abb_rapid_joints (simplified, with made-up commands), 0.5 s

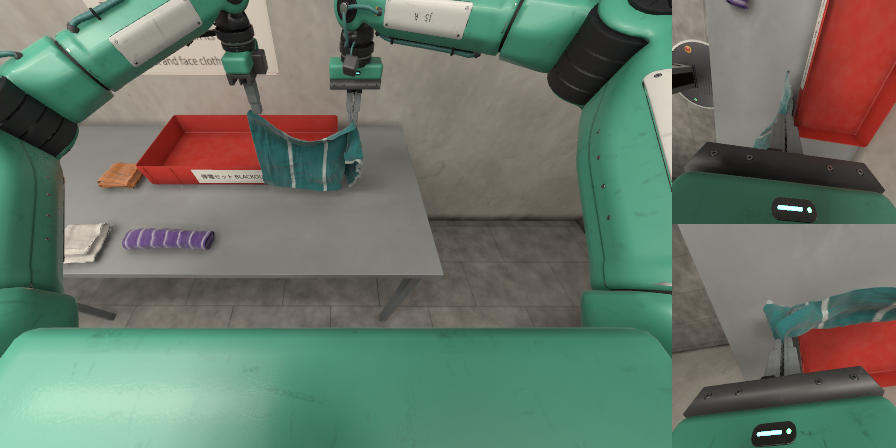R joints 109 15 -104 71 -70 88 -126, 677 -42 314, -1 0 -100, 0 100 0, 3. L joints 98 32 -80 80 93 -105 -41, 672 193 339, 0 1 -100, 100 1 0, 1. Torso joints 645. Base. Head 0 55. Camera 129 1 625, 57 0 -82, 0 -100 0
T_ROB_R: MoveAbsJ [109.2,14.5,-103.5,71.4,-69.6,88.4,-125.9], v10, fine, tool0;
T_ROB_R: g_MoveTo 2.6;
T_ROB_L: MoveAbsJ [97.6,32.3,-80.1,80.1,93.4,-104.9,-40.9], v10, fine, tool0;
T_ROB_L: g_MoveTo 0.6;
Set_torso [645.3];
Set_base [0.0,0.0,0.0];
Set_head [0.0,55.0];

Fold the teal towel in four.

T_ROB_R: MoveAbsJ [111.5,19.6,-104.4,83.6,-69.0,86.0,-119.6], v100, fine, tool0;
T_ROB_R: g_MoveTo 3.6;
T_ROB_L: MoveAbsJ [99.7,36.4,-83.0,91.1,97.6,-102.6,-33.7], v100, fine, tool0;
T_ROB_L: g_MoveTo 0.0;
Set_torso [646.6];
Set_base [0.0,-0.1,0.0];
